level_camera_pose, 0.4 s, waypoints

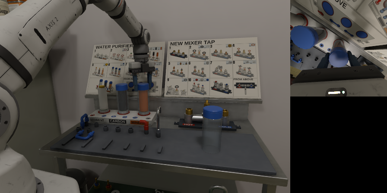R -18 184 873, 0 100 0, 92 0 40, 57. Camera 343, -1 25 97, 100 4 0
R495546468500600500592500540057

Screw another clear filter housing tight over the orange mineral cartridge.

R496546468500600500592500540072
